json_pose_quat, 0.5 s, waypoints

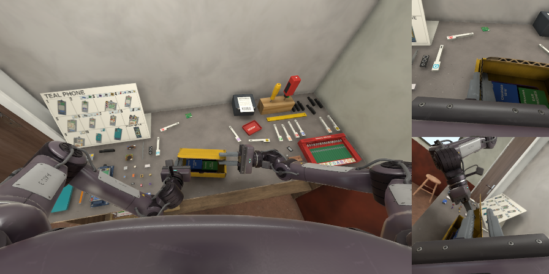R 407 -64 975, -2 100 8, 72 -4 69, 22. L 436 117 897, 86 0 -52, 1 -100 2, 2. Base. Head 0 57. Camera 123 -1 1579, 54 0 -84, 0 -100 0
{"right": {"position": [0.407, -0.064, 0.975], "rotation": [0.295, -0.260, -0.627, -0.673], "gripper": 0.022}, "left": {"position": [0.436, 0.117, 0.897], "rotation": [0.004, 0.871, 0.010, 0.492], "gripper": 0.002}, "base": [0.000, 0.000, 0.000], "head": [0.000, 1.000]}

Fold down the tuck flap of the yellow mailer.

{"right": {"position": [0.408, -0.064, 0.974], "gripper": 0.000}, "left": {"position": [0.436, 0.116, 0.892], "rotation": [-0.004, 0.878, 0.006, 0.479], "gripper": 0.022}, "head": [0.002, 1.000]}
